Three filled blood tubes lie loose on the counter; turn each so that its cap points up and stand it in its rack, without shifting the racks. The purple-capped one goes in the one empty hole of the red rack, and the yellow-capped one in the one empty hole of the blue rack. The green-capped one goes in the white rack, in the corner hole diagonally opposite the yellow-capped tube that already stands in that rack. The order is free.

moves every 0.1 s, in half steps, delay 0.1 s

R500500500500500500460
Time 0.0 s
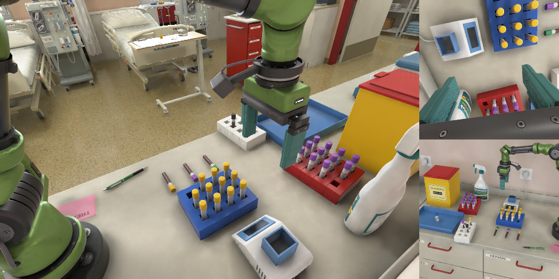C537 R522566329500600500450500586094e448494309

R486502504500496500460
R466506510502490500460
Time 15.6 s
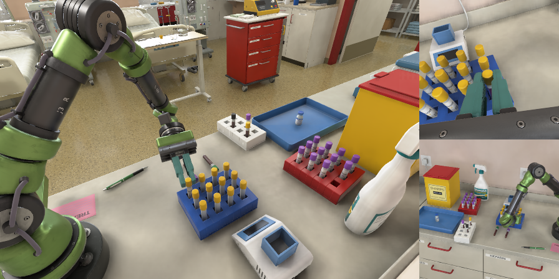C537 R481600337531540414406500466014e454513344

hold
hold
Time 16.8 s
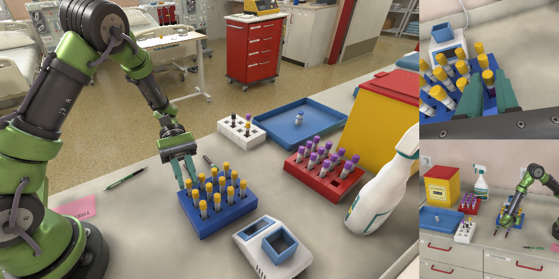C537 R481601338532540414406500465022e454513344

R492484542504500502500
R496486550516498508500
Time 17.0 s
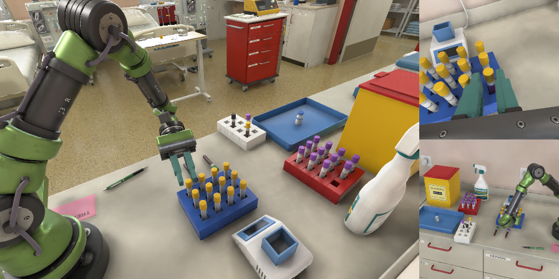C537 R480599342531542415406500466022e453513345

R504490550528498514500
R510496542534498516500
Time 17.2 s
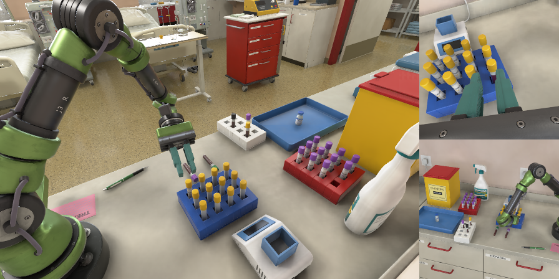C537 R481598347529552420406498465022e453510342

R510502534534496516500
R512504530534496516500
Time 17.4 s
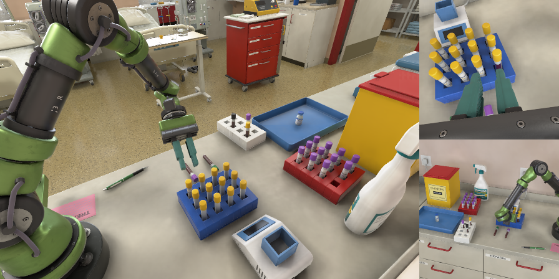C537 R482598351527564428407498463022e453508338

R516506528534496516510
R518508526536496516500
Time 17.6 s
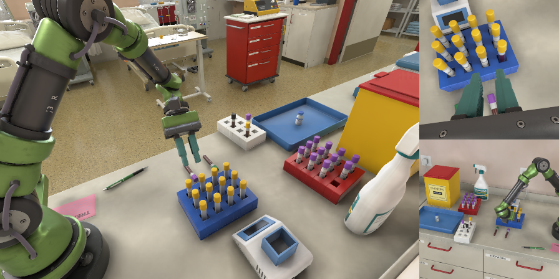C537 R483598355524574437408497461022e454505334

R518508524536496516500
R520510522534496516500
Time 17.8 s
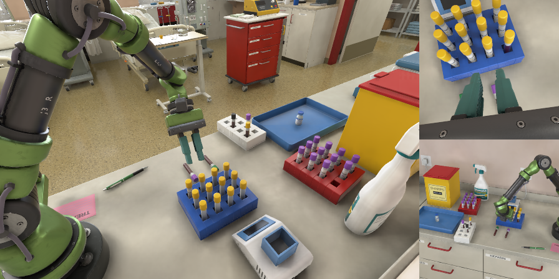C537 R485599357520583448409497460023e455503329

R522512520534496516500
R522512518536496516500
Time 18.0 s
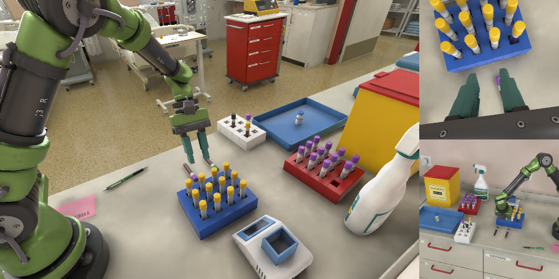C537 R488601359515590460409497458032e456502324

R520512518536496516500e522496454
R520514516534496516500
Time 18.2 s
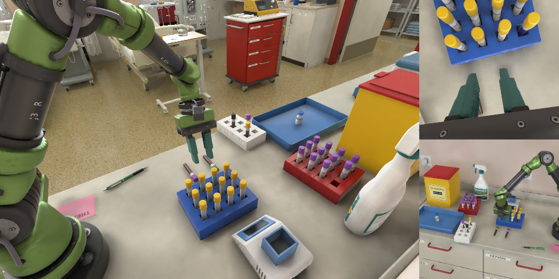C537 R490602361510596473410497456032e458502319

R520516514534496516500
R520516514534496518500
